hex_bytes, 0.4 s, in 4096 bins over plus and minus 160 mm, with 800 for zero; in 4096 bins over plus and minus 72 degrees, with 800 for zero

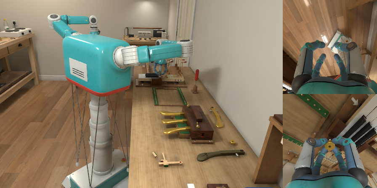R 148 506 1503, -1 100 0, 13 0 99, 19, tips 0 -17 122, 17 0 122, 0 16 123, -16 0 123. L -380 391 1830, 1 100 1, 87 -1 50, 36, tips 0 25 123, 25 0 123, 0 -24 123, -25 0 123. Base. Camera 1460, 1 41 91, 100 -2 0

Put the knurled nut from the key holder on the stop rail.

8047FE8687FB7F9714F7380080080080E80080D80080D80D7F3800807800800800800800800B68800800800800800800800800800800800800800800800
